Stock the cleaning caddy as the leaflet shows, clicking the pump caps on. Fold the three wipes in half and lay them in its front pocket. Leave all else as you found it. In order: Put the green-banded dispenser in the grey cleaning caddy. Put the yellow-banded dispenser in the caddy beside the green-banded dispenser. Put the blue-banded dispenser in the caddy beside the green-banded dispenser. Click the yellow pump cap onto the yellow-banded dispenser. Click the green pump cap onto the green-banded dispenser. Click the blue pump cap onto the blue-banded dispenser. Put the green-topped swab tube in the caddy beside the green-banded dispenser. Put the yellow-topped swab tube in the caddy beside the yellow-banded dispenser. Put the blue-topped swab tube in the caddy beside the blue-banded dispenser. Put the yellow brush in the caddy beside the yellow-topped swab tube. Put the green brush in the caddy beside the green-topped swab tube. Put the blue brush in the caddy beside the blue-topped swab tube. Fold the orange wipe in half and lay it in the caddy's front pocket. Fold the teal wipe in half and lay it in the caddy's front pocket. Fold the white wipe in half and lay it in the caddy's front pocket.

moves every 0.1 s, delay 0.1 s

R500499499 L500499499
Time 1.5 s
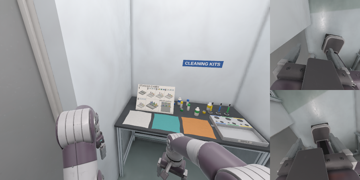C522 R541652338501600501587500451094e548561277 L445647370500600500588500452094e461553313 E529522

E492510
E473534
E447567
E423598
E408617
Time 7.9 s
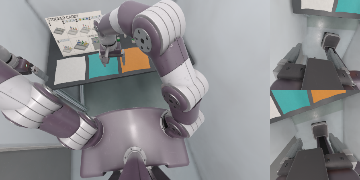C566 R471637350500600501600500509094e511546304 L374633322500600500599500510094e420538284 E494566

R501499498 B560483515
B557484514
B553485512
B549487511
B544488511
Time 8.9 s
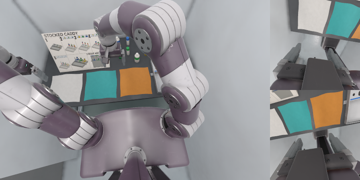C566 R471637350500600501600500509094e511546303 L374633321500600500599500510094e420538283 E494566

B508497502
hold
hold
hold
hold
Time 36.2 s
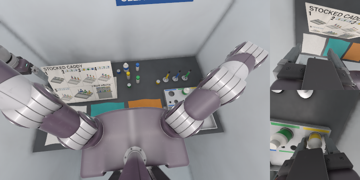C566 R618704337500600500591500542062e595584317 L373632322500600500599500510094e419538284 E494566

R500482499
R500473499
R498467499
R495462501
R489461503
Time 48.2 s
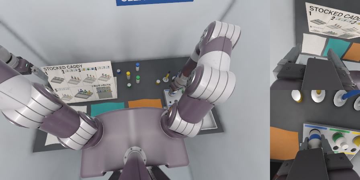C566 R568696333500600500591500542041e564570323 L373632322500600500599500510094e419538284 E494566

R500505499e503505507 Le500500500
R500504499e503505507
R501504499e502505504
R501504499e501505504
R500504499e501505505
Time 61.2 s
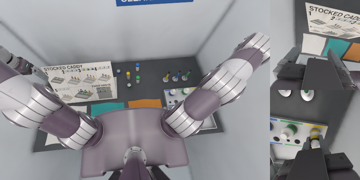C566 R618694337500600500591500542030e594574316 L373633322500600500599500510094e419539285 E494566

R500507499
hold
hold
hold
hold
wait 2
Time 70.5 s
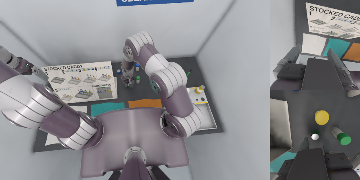C566 R488707354500600500591500543047e503584329 L374633322500600500599500510094e420538284 E494566

R501516499
R501514499
R501511499
R501507499
R501503499
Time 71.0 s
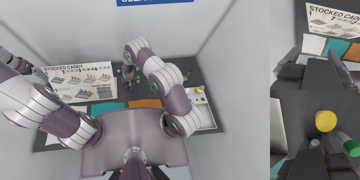C566 R488715354500600501591500542047e502592331 L374633322500600500599500510094e420538284 E494566

hold
hold
hold
R501499499500501500471
hold
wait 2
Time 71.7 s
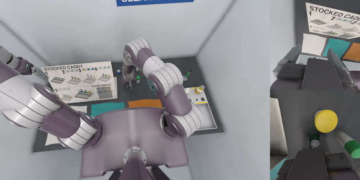C566 R488715354500600501591500542030e502593331 L374633322500600500599500510094e420538284 E494566

hold
hold
R501492499
R501483499
R501473498
R501466498
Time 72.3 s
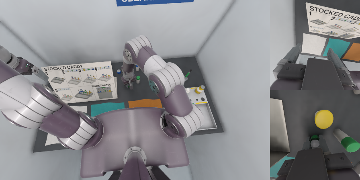C566 R489710353500600501591500542030e503589331 L374633322500600500599500510094e420538284 E494566

R501460498
R503457497
R513461494
R524467491
R532473489
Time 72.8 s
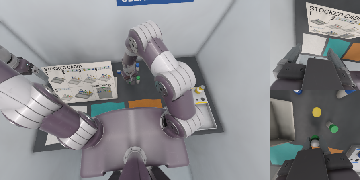C566 R492690352500600501591500542030e507571325 L374633322500600500599500510094e420538284 E494566

R538478488
R542484488
R545490490
R546495492
R547498493
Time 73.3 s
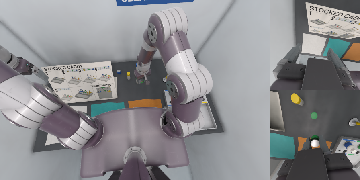C566 R513681346499600501591500542030e521559321 L374633322500600500599500510094e419539285 E494566

R548499494
R548500494
R547500494e531497506 Le500500500
R547500494
R548500494
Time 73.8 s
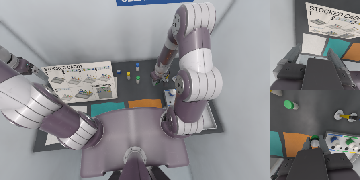C566 R538680343499600501591500542030e538556323 L373633322500600500599500510094e419539285 E494566

R548500494500500500500
R548500493
R548500493
R547500494
R547500494
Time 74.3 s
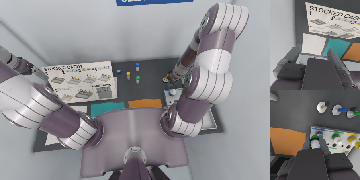C566 R564680340499600501591501542030e557556321 L373633322500600500599500510094e419539285 E494566

R547500494
R546502493
R542506493
R535510494499499499500
R526510495
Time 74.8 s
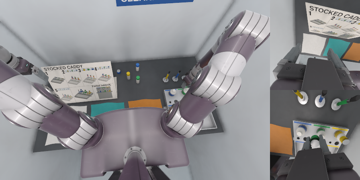C566 R587682336499600500591501542030e573558317 L373633322500600500599500510094e419539285 E494566

R518508497
R510504498
hold
hold
hold
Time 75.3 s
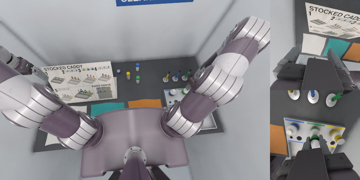C566 R593685335500600500591501542030e579562317 L373633322500600500599500510094e419539285 E494566

hold
hold
R500500499
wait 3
R500500498
R499502497
R499503497
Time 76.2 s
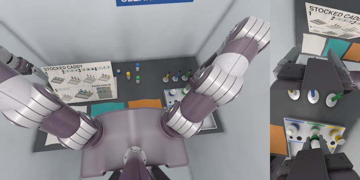C566 R593686335500600500591501543030e579562317 L373633322500600500599500510094e419539285 E494566

R500503498
R501503499
R500504499
R500504499
R500503499
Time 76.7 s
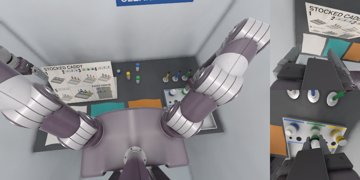C566 R593688335500600500591501543030e580564318 L373633322500600500599500510094e419539285 E494566

R500503499
R500504499
R500504499
R500503499
R500503499
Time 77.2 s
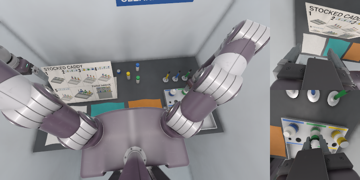C566 R593691335500600500591501543030e581566319 L373633322500600500599500510094e419539285 E494566

R500503499
R500504499
R500504499
R500503499
R500503499
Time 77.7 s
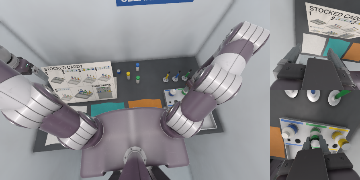C566 R593693335499600500590501543030e581568320 L373633322500600500599500510094e419539285 E494566

R500504499
R500506499
hold
R501500500500500500500
R501500499
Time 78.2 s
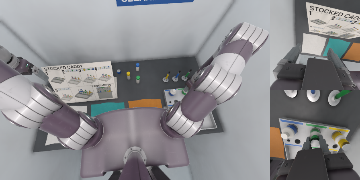C566 R593694335500600500591500543030e582569321 L373633322500600500599500510094e419539285 E494566

hold
R500500499
hold
hold
R500498498
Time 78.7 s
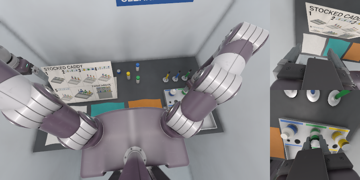C566 R593693335500600500590500543030e582569320 L373633322500600500599500510094e419539285 E494566

R500497498
R500496499
R500496499
R500497499
R500498499
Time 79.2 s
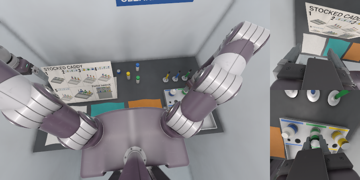C566 R593692335500600500590500543030e581568319 L373633322500600500599500510094e419539285 E494566

hold
hold
R500500499
R500502499
R500502499
R500502499
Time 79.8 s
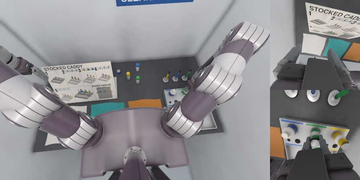C566 R593693335500600500590500543030e581568320 L373633322500600500599500510094e419539285 E494566

hold
hold
R500499499500500500520
hold
hold
hold
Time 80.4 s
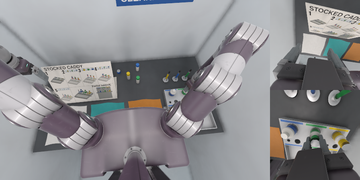C566 R593693335500600500591500543030e581569320 L373633322500600500599500510094e419539285 E494566

hold
hold
hold
hold
R500492499
R500484499
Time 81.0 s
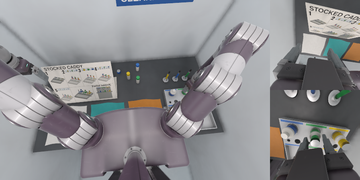C566 R593693335500600500591500543050e581569320 L373633322500600500599500510094e419539285 E494566

R500475499
R498470499
R490472503500498501500
R481477508500496501500
R470487513501494501500
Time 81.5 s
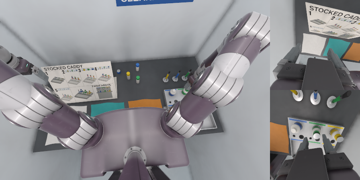C566 R590679336500600500590500544050e576558315 L373633322500600500599500510094e419539285 E494566

R462496515501493501500
R459499517501493501500
R458499517501493502500
R458500517502493502500
R458500517502493502500
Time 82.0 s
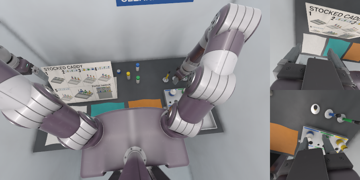C566 R572677344499600501584500554050e563555319 L373633322500600500599500510094e419539285 E494566

R458499517502492502500
R458499517502492502500
R458499518501493502500
R458500518501493502500
R458501517502492502500
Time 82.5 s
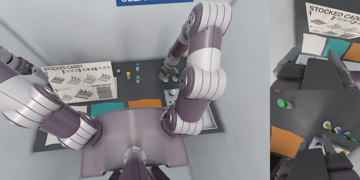C566 R547677356497600504575500566050e548556324 L373633322500600500599500510094e419539285 E494566

R459502517502492502500
R459504518501492502500
R459507519501492502500
R459508518502492502500
R459508518502492503500
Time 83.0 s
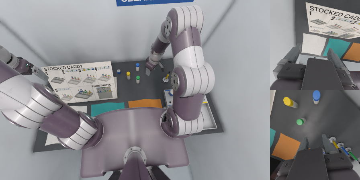C566 R524680366494600505564500577050e534561328 L373633322500600500599500510094e419538284 E494566

R459508518501492503500
R460508518501492502500
R460508519502492502500
R459508518502492503500
R459508518501492503500
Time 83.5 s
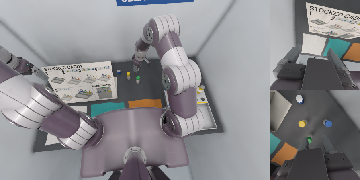C566 R502685376491599505552500586050e522570333 L373633322500600500599500510094e419538284 E494566

R460508517501493502500
R460510515502494502500
R459512512502495502500
R459514509
R460515506
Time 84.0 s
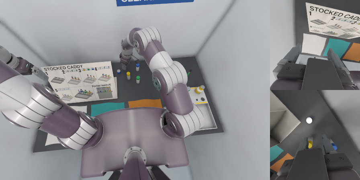C566 R480690385488599506542500591050e511584336 L374633322500600500599500510094e420538284 E494566

R467517504
R476519502
R486518500
R493515500
R498509499
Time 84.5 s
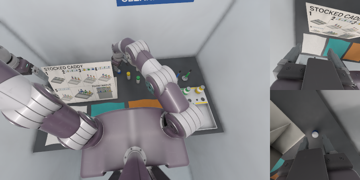C566 R466700387488599506542500591050e502599336 L374633322500600500599500510094e420538284 E494566

R500503499
R500499499500500500500
R501499499
hold
hold
hold
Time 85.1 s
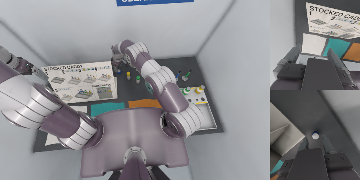C566 R466702387488599506542500591050e502602336 L374633322500600500599500510094e420538284 E494566

hold
R502499499
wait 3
R501502499
R501505499
R501509499
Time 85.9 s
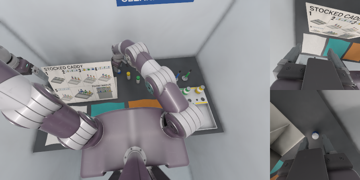C566 R466702387488599506542500591050e502603336 L374633322500600500599500510094e420538284 E494566

R501512499500500500497
R501515499
R501516500
R501515499
R501513499
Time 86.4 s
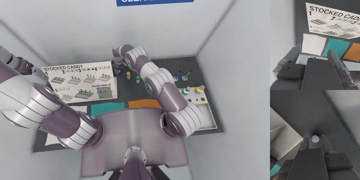C566 R466710387488599505542500591047e502610336 L374633322500600500599500510094e420538284 E494566

R501510499
R501507499
hold
hold
hold
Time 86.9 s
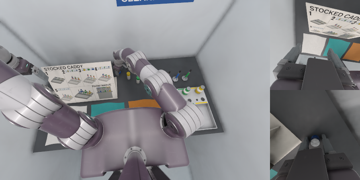C566 R466715387488599505542500591047e502616336 L374633322500600500599500510094e420538284 E494566

hold
R501499499500500501471
hold
hold
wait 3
R502491499
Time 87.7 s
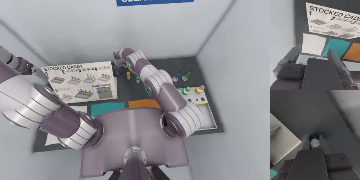C566 R466715387487599505542501591030e502615336 L374633322500600500599500510094e420538284 E494566

R503482499
R504473499
R505466499
R510462498
R516462497
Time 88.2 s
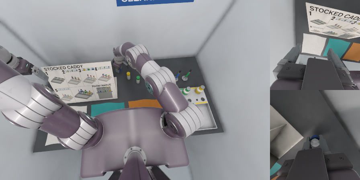C566 R467704387487599506542500591030e502604336 L374633322500600500599500510094e420538284 E494566

R527466494
R536472491
R540477489500501499500
R542481487500503499500
R542487482499506499500
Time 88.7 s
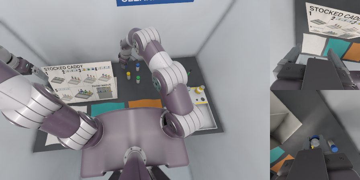C566 R480689384486599506542500591030e511582334 L374633322500600500599500510094e420538284 E494566

R542494477499510499500
R542497476499511499500
R542497475499511499500
R542497475499511500500
R543497475500512500500e521483496 Le500500501
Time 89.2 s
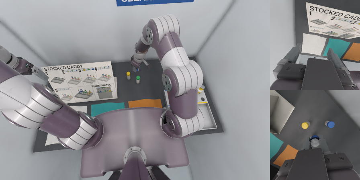C566 R504684372488599508557500582030e523568330 L374633322500600500599500510094e419538284 E494566

R543497475500512499500e522485496
R542498475499511499500
R542498476499511499500
R542498475500511500500
R543498474500511500500
